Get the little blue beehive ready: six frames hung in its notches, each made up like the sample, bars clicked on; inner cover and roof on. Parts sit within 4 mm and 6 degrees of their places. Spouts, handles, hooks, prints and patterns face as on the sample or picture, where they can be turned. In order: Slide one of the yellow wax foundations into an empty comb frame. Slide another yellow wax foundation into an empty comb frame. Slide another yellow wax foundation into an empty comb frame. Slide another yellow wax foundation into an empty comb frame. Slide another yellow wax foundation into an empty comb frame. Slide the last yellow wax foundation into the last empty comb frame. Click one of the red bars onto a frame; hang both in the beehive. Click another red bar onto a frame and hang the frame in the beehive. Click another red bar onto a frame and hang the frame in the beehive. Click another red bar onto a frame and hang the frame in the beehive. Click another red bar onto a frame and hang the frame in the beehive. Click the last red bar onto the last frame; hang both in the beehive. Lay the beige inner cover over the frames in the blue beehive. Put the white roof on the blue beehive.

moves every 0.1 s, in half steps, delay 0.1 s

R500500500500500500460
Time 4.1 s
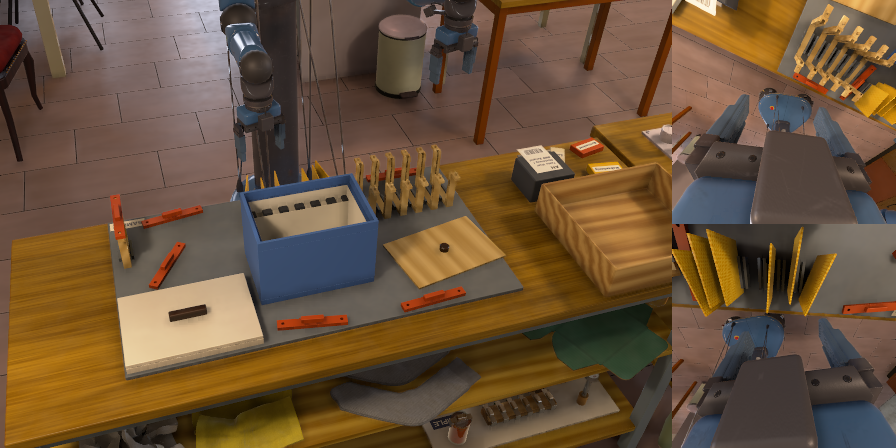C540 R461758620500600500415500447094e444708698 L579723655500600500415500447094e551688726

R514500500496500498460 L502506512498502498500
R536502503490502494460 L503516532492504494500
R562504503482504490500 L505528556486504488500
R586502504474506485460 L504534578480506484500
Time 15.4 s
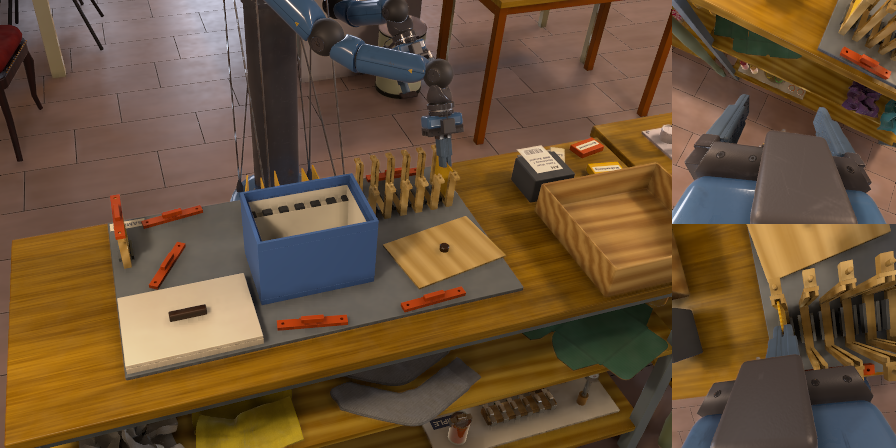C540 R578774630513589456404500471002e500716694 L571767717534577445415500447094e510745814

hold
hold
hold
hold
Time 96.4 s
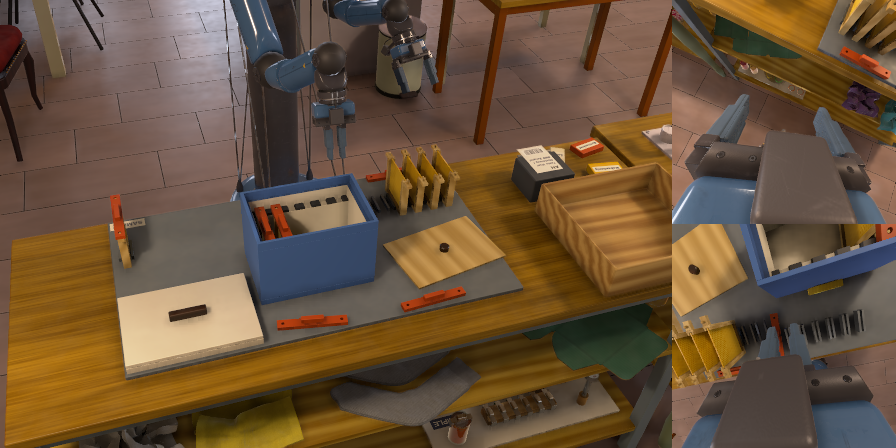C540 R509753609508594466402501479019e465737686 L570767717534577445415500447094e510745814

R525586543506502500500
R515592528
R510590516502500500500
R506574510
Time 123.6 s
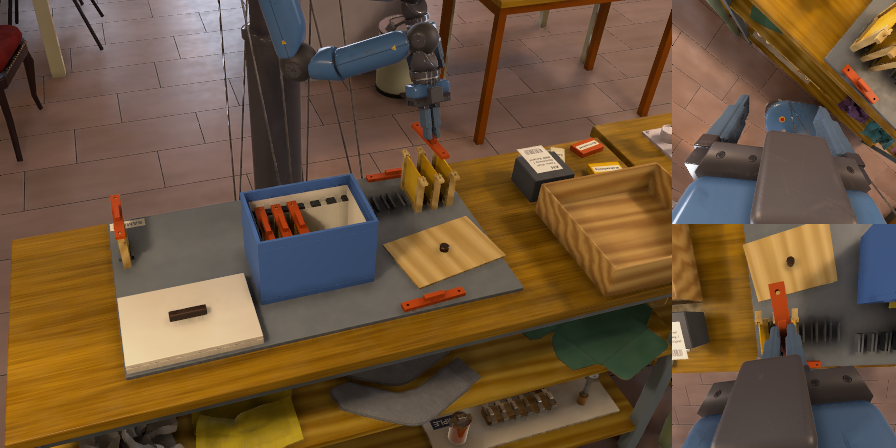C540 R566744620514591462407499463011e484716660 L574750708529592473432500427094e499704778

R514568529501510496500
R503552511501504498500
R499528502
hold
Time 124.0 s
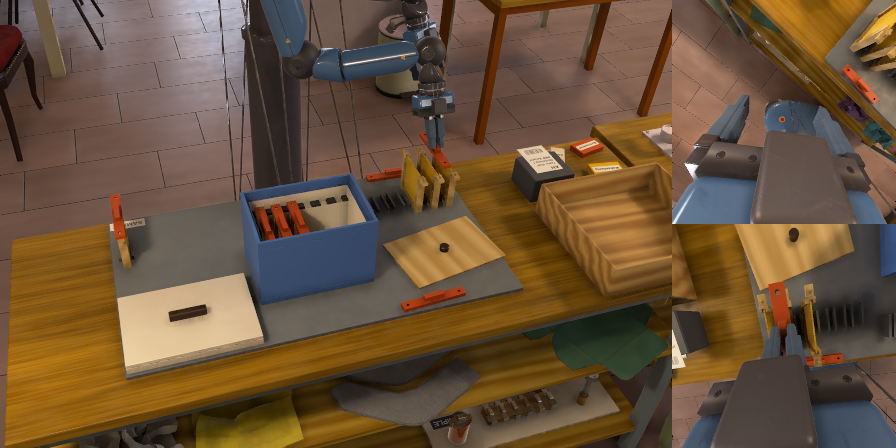C540 R570758627512591461404500472011e485716662 L574750708528592473432500427094e499704778

hold
hold
hold
hold
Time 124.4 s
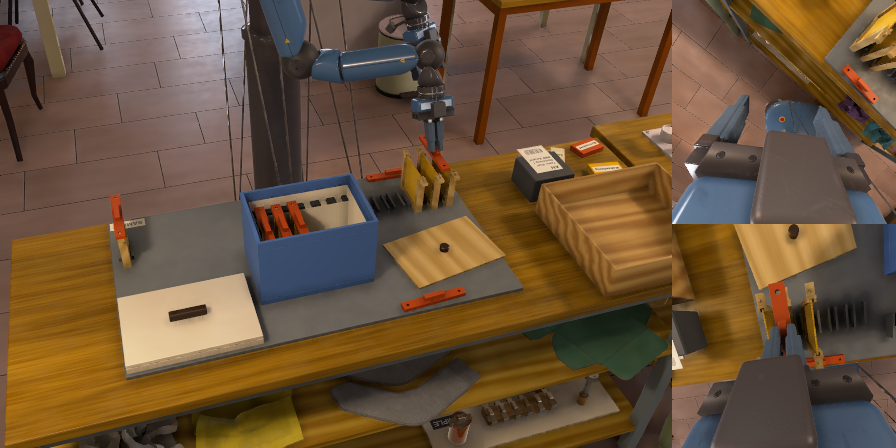C540 R570759627512591461404500471011e485716662 L574750708528592473432500427094e499704778

hold
R517502505
R535506510
R538508511500498500500
R532510511
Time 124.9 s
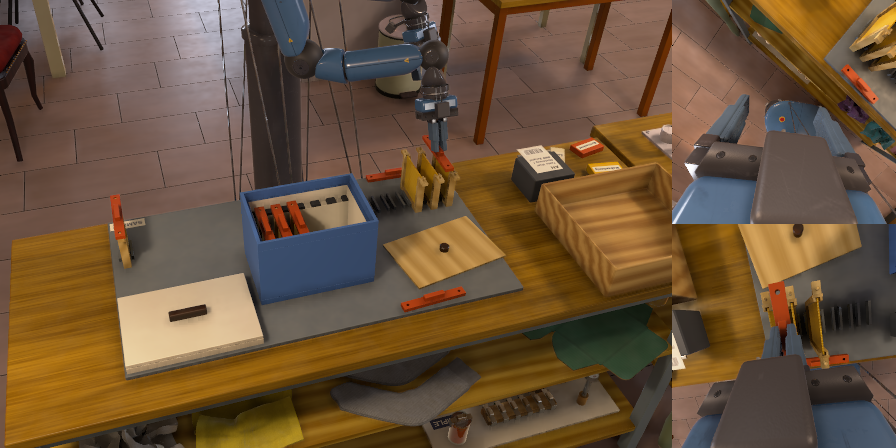C540 R574760628512591461404500471011e488715662 L573750708529592473432500427094e499704778

R519514508
R508516502
R502512501
R498508499
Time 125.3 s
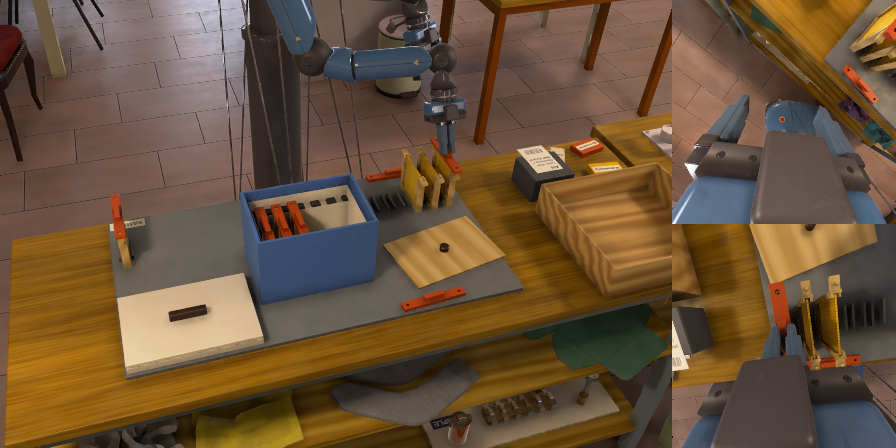C540 R579763630512591461404500471011e492714662 L574750708528592473432500427094e499704778

R498510499
R500512500
R500514500
R500516500
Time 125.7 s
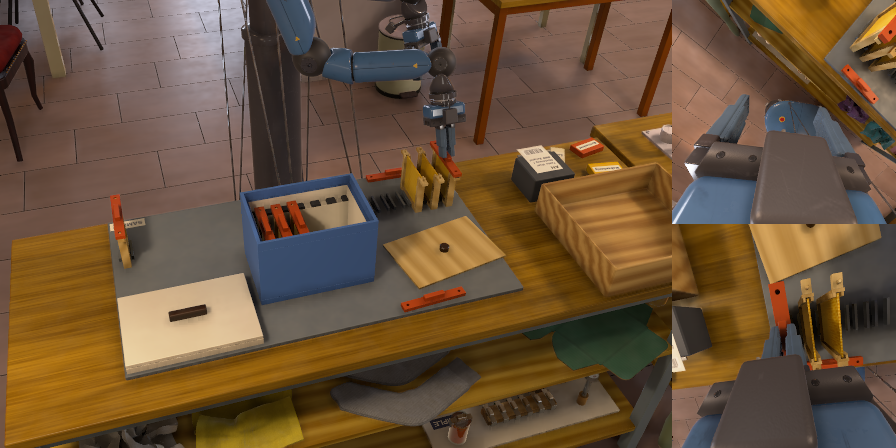C540 R578766630512591461404500471011e492714662 L574750708529592473432500427094e499704778

R498522499
R498528499
R498530499
hold
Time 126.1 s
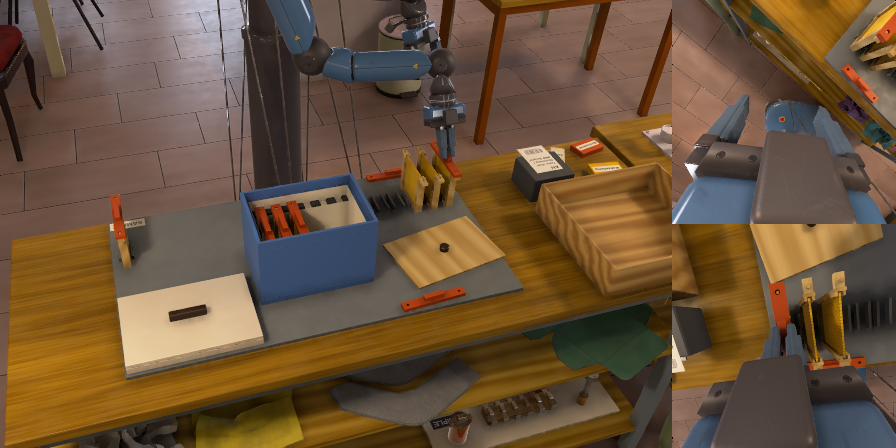C540 R579766630513591460404501471011e492713662 L573749708529592473432500427094e499704778

hold
hold
hold
hold
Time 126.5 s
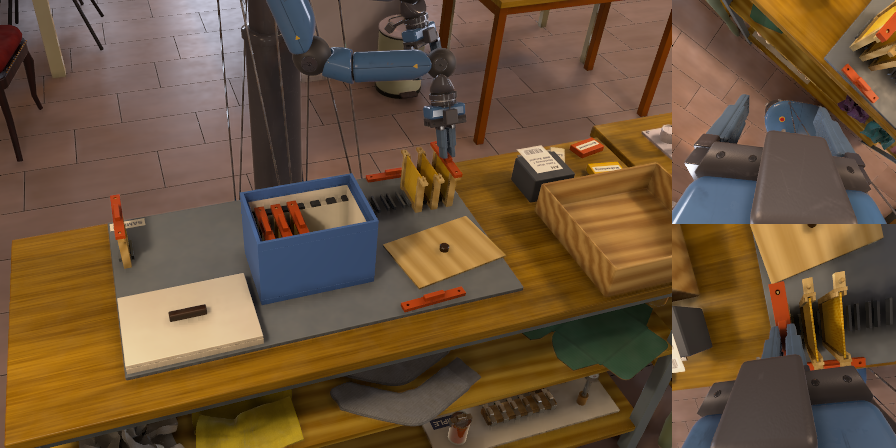C540 R579766630513591460404501471011e492713662 L573750708529592473432500427094e499704778

R496508499 L505500497
R496484499
R499454498
R501428498
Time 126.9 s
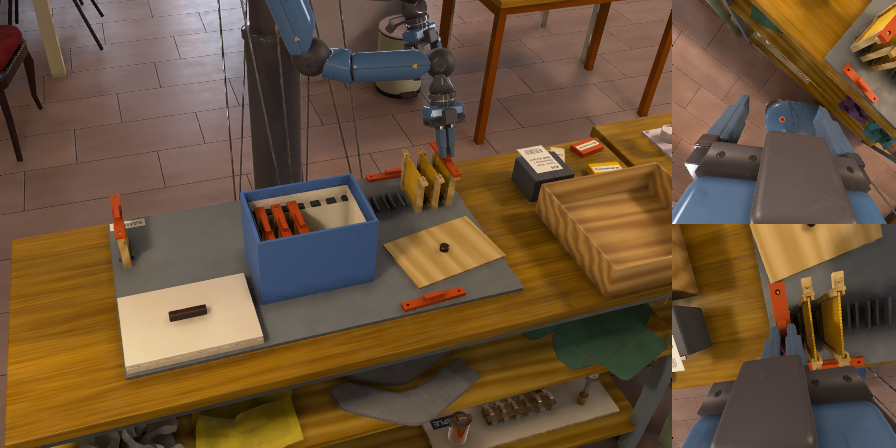C540 R578765630513591461404501470011e491714662 L574750708529592473432500427094e499705778

R498412499
R498400499
R500396494498500499500
R503400482499500498500
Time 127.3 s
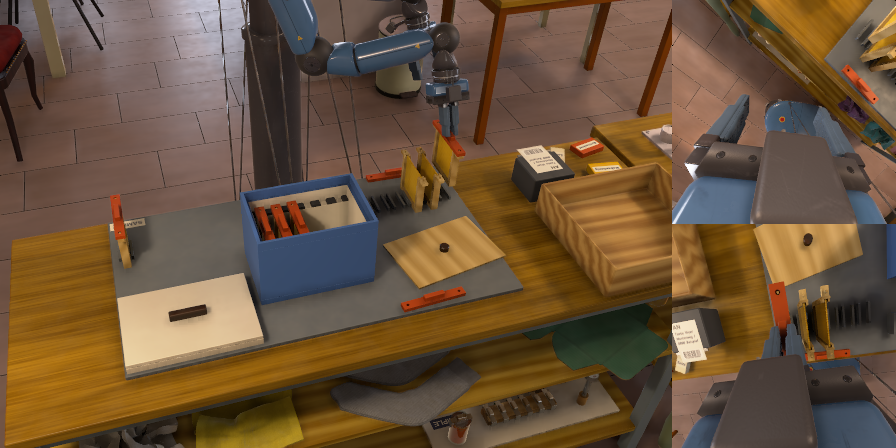C540 R578746630513591461404501470011e494713662 L574750708529592473432500427094e499704778

R501418461498500493500
R495436440495500490500
R474454424491498489500
R456466414488498490500
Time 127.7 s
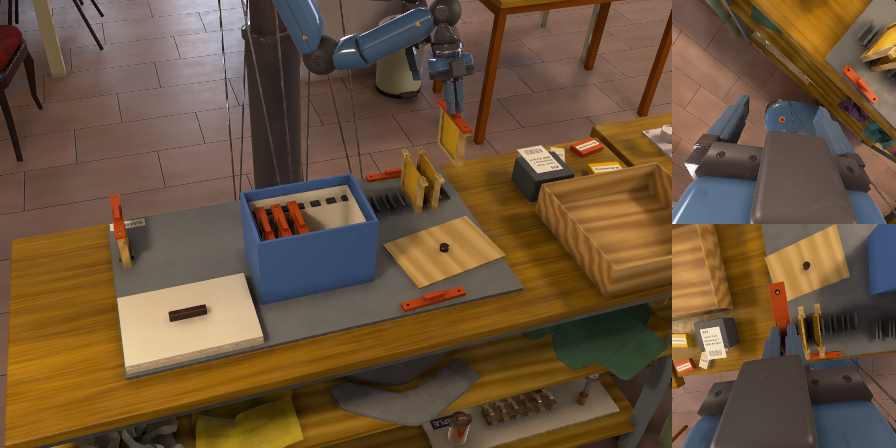C540 R578728622517590459405505470011e498711659 L574750708528592473432500427094e499704778

R445470415488498492500
R442470419487498494500
R442470421487498496500
R439470424488498497500
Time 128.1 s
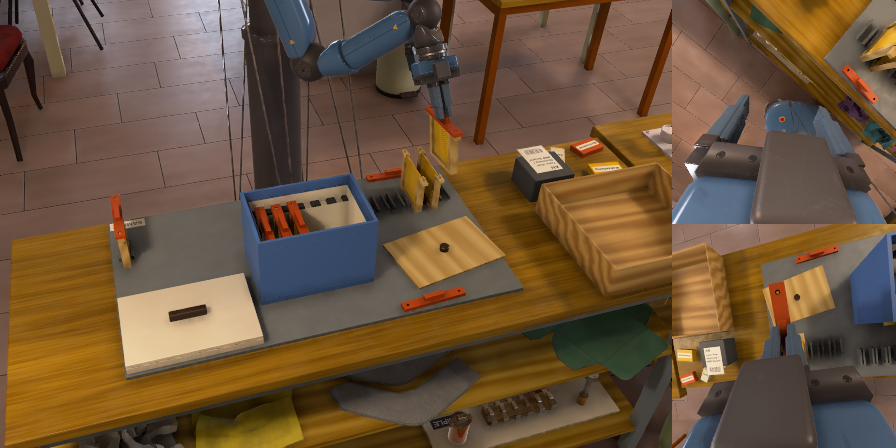C540 R567721603524585452406508467011e490714655 L574750708529592473432500427094e499704778

R436468425488500497500
R434470427490500497500
R429474429494500498500
R424480432498500501500
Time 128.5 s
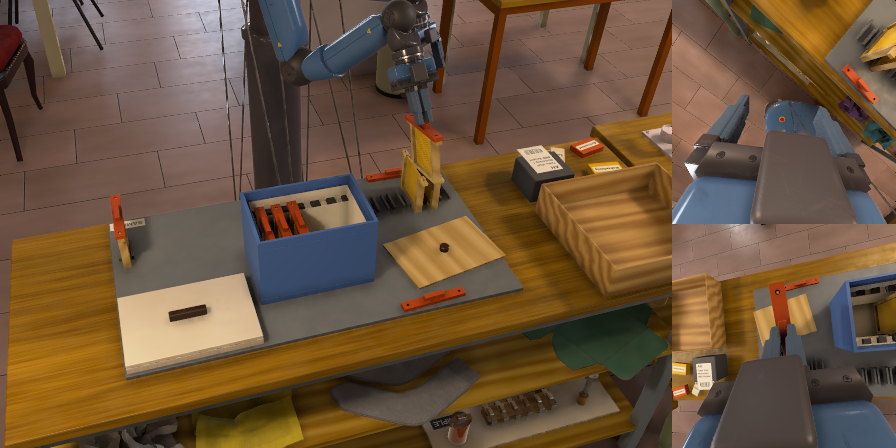C540 R553714586527580446406508466011e483715652 L574750708528592473432500427094e499704778

R420488439501500504500
R414494444506502508500
R410502453511504512500
R407512462517506513500
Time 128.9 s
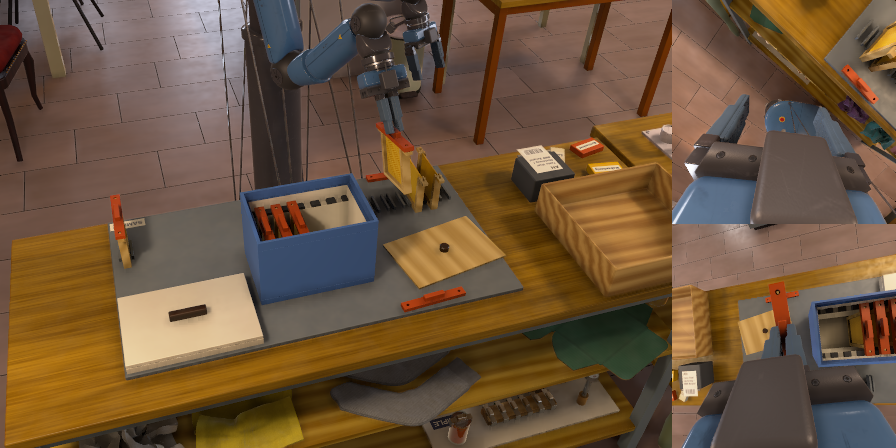C540 R535711572524581447406506466011e479715647 L574750708528592473432500427094e499704778

R414532473521506514500
R428550483519506514500
R459554492512504510500
R488546499
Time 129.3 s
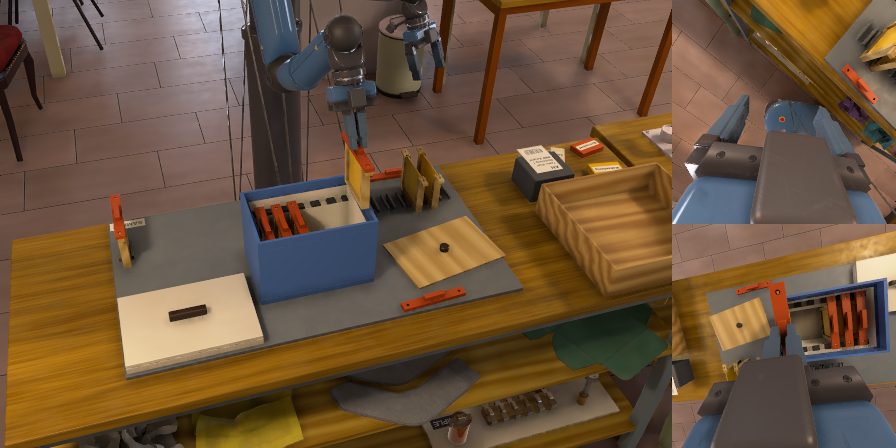C540 R516718565514590459405501470011e475715643 L574750708528592473432500427094e499704778

R499528502
R501508502
hold
hold
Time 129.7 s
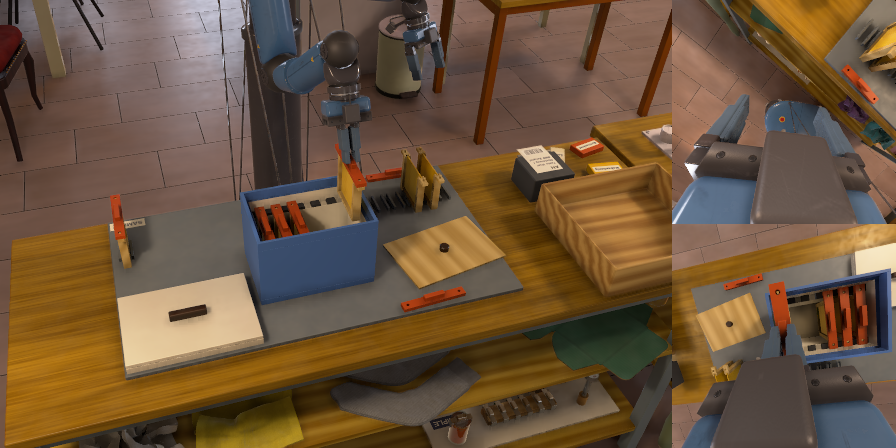C540 R515724565512591460404500471011e474716645 L574750708528592473432500427094e499704778

hold
R499516502
R499536502
R501552502498498499500
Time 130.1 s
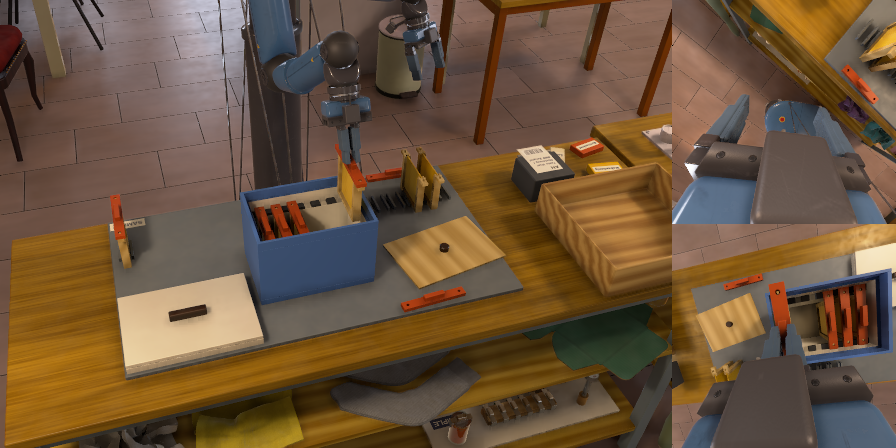C540 R515726565512591460404500471011e473716646 L574750708529592473432500427094e499704778

R502562501
R499572502500500500500
R498578501
R500578500
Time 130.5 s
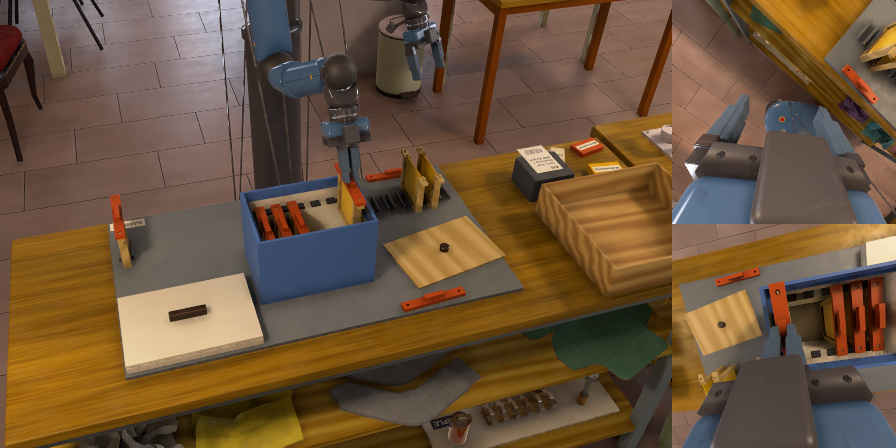C540 R515740566512591460405500470011e470718652 L574750708528592473432500427094e499704778

R500570500
R500552500
R499536502
R499526502
